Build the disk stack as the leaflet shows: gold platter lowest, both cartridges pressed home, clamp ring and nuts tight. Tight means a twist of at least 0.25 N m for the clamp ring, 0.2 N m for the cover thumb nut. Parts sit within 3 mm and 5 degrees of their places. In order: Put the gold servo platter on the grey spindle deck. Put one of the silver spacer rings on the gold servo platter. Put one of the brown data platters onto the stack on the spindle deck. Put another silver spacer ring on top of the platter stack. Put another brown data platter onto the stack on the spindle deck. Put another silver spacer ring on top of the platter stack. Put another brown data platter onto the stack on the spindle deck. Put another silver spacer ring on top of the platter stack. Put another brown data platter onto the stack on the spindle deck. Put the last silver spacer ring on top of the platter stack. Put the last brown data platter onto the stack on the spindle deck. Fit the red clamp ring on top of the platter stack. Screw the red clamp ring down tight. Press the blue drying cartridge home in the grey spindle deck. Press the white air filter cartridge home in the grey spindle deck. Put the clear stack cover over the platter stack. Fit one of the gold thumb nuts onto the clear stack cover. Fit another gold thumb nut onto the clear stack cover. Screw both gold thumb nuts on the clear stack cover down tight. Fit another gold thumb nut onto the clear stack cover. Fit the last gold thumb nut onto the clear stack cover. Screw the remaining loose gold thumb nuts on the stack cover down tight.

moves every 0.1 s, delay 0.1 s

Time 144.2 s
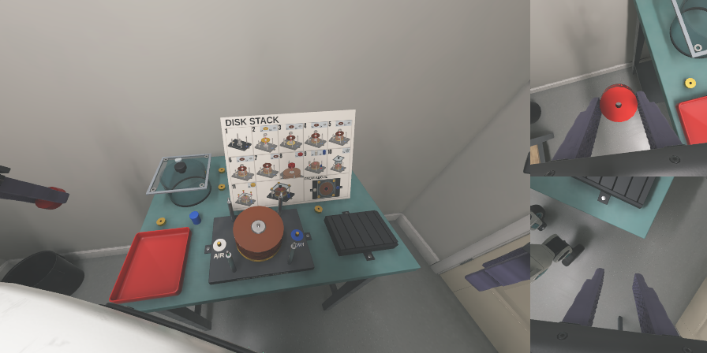C545 R597588275500600501592500538042e635546214 L375585316499591542600500501051e369558221 E515545

L501500500
L507500499499499500500
L516501499498496499500
L531501498497492498500
L545502497496490497500e494492518
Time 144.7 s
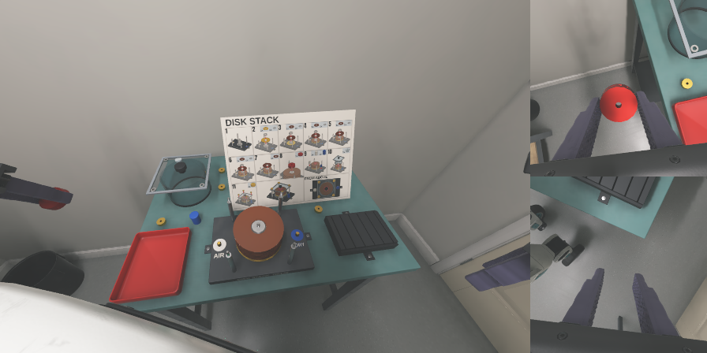C545 R597588275500600501592500538042e635546214 L380585315498591541600499506051e368556223 E515545

L555503497495488497500e492489530
L561503497494486496500e491482542
L563504496494485496500e492475550
L564504495494485496500e496471559
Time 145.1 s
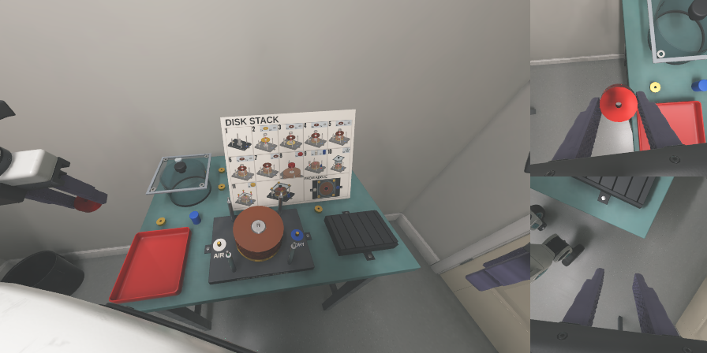C545 R597588275500600501592500538042e635546214 L404586314495594533597497525051e364549240 E515545

L564504495494485495500
L564504496493484495500
L565503496493484495500
L565503496494485495500e535466571
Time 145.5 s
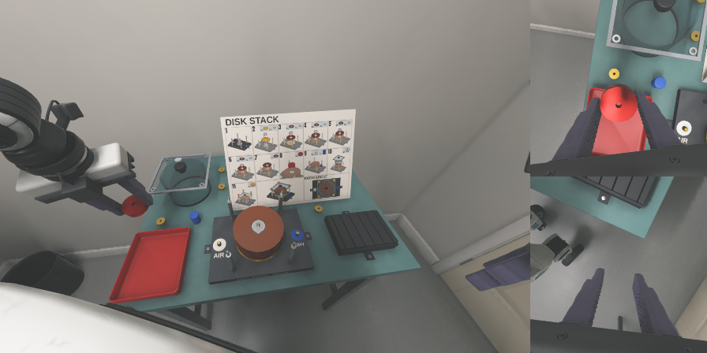C545 R597588275500600501592500538042e635546215 L432588312493597523588495547051e370534272 E515545

L565503496494485495500
L565503497494485495500
L566503497494485495500
L566503497494485495500
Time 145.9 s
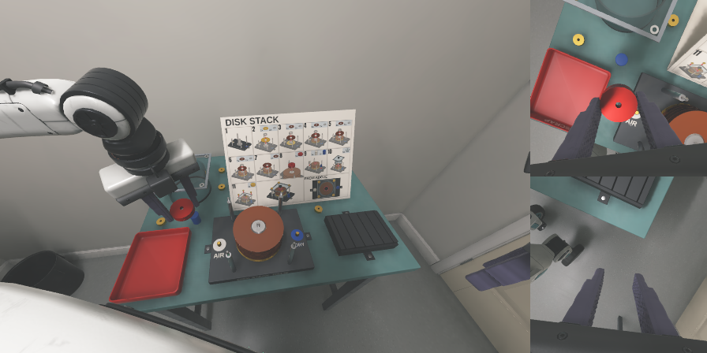C545 R597588275500600501592500538042e635546215 L456589310494599514577496564051e385525293 E515545

L566503496494484495500e559488536
L565503496495485495500e558492529
L556507498496487496500e549498521
L545512499496490496500e538503514
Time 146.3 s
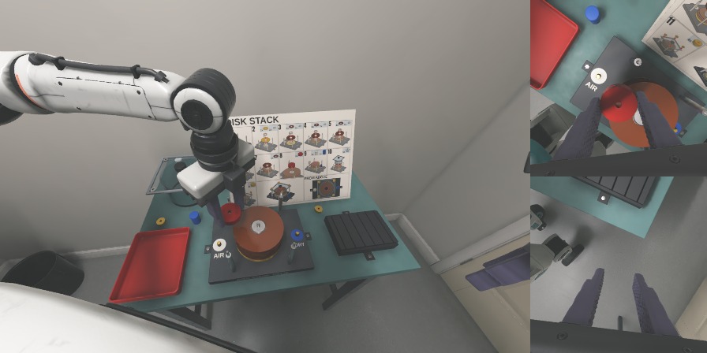C545 R597588275500600501592500538042e635546215 L484591308497600504560499580051e411519310 E515545

L527514500497494497500
L512514500499497498500
L504509501
hold
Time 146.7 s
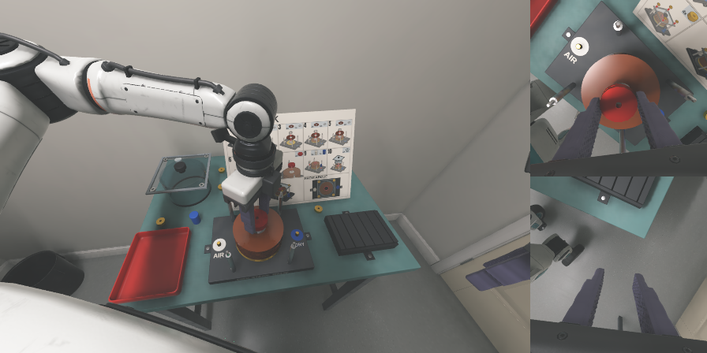C545 R597588275500600501592500538042e635546215 L497597308500600500551500586051e422522314 E515545

hold
hold
hold
L499502501
L499505501
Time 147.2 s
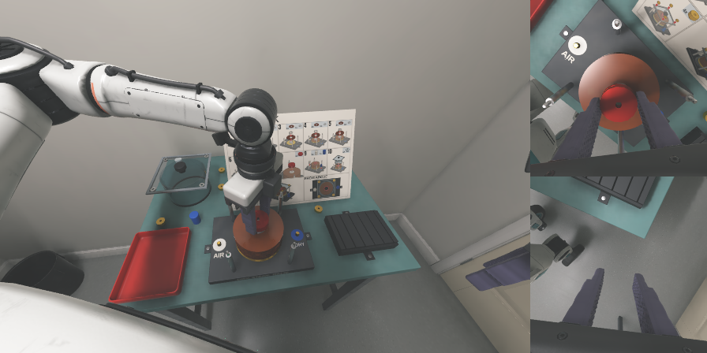C545 R597588275500600501592500538042e635546214 L497597308500600500551500586051e422522314 E515545

L500507500
L500508500
L500508500
L500507500
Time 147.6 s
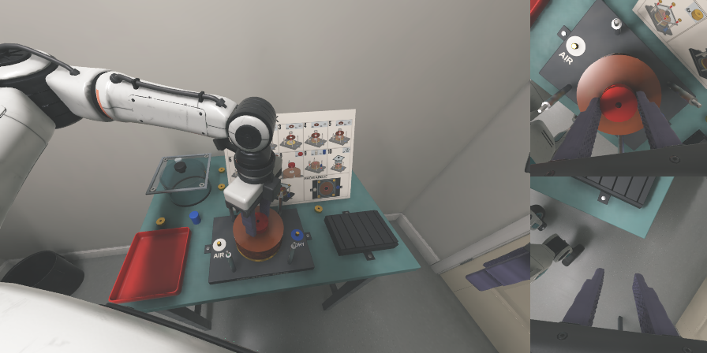C545 R597588275500600501592500538042e635546214 L497601308500600500551500586051e422524314 E515545

hold
L500502499
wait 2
L500502499500518500500
L500502499500537500500
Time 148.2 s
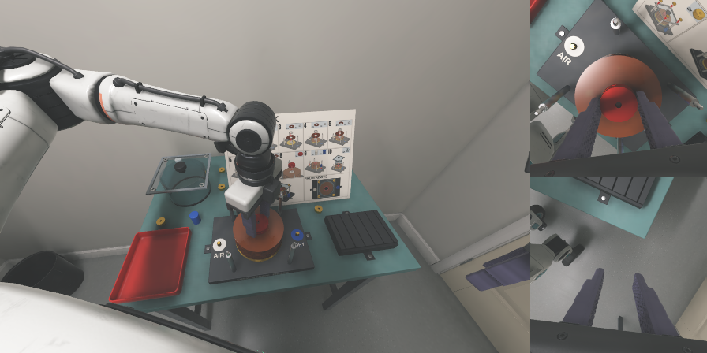C545 R597588275500600501592500538042e635546215 L497602308500600500554500584051e422524315 E515545

L500502499500549500500
L500502499500555500500e500504501
L500502499500558500500
L500502499500558500500
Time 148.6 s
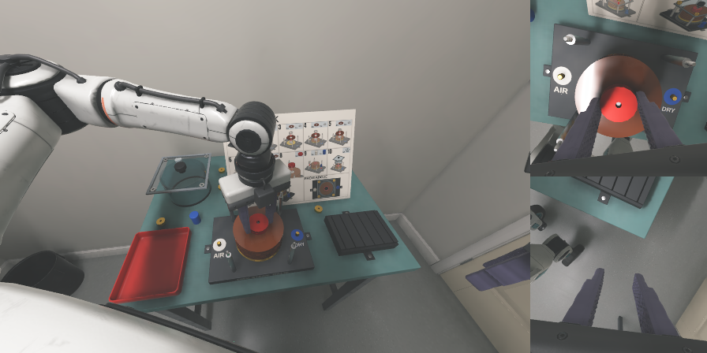C545 R597588275500600501592500538042e635546214 L497602308500600500593500536051e422526315 E515545

L500502499500558500500e501503500
L500502499500558500500
L500502499500559500500
L500502499500559500500e501502500
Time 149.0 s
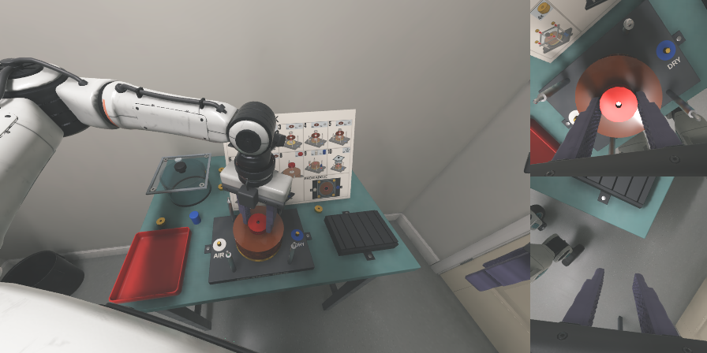C545 R597588275500600501592500538042e635546214 L497602308500600500588500452051e422527315 E515545

L500502499500558500500
L500502499500558500500
L500502499500558500500
L500502499500559500500e500504501
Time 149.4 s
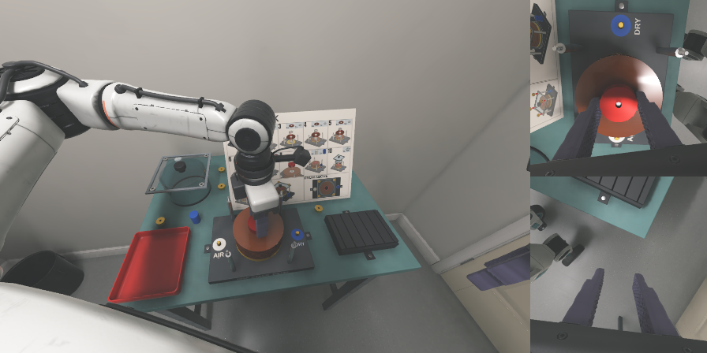C545 R597587275500600501592500538042e635546215 L497601308500600500510500400051e422529315 E515545

L500502499500559500500
L500502499500558500500
L500502499500558500500e501502500
L500502499500558500500
